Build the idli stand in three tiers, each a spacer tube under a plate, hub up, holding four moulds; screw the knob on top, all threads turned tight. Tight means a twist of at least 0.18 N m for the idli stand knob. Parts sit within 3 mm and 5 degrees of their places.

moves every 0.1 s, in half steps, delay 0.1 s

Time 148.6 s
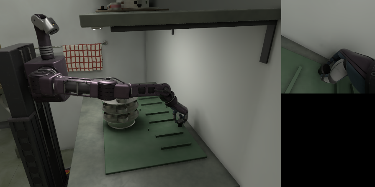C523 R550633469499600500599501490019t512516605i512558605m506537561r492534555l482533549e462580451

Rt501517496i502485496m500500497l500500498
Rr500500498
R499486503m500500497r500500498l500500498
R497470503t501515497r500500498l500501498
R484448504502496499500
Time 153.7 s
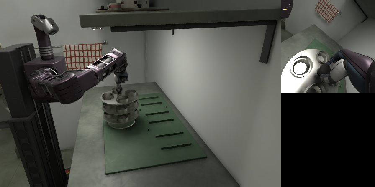C523 R472590482500600500498500600020t512516604i512558606m506538554r491535548l482535544e438560406

Rt491498500i509502500r500500502
Rt486503500i514497500m500500502r500500502l501499502
Rt485507500i514494500
Rt491508500i508492499m500500501
Rt500510500i500491499m500500501r500500501
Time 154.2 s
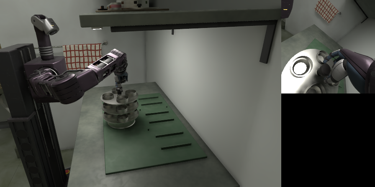C523 R472591482500600500498500600019t497516605i528557606m506537557r491534551l482534546e438560406

Rt507512500i495489498l500500501
Rt508511499i493489497m500500501r500500501
Rt509507500i494491498
Rt509506500i494492498m500500501
Rt510506499i493492497
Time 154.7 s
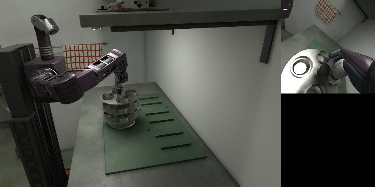C523 R472591483500600500498500600010t498522604i526553606m506537558r492534552l482534547e438560406

Rt511506499i493492497
Rt512507499i493492497
Rt512508498i493492497
Rt512510498i494491497r500500501
Ri495490497
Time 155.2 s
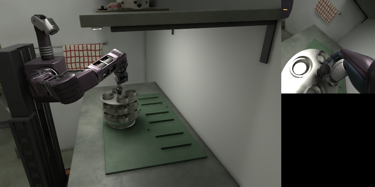C523 R472591483499600500497500600017t506517605i518557606m506537559r492534552l482534547e438560406

Rt508511498
Rt503499500i498502500
Rt502496500i499504500
Rt500496500i501504500
Rt495498500i506502500
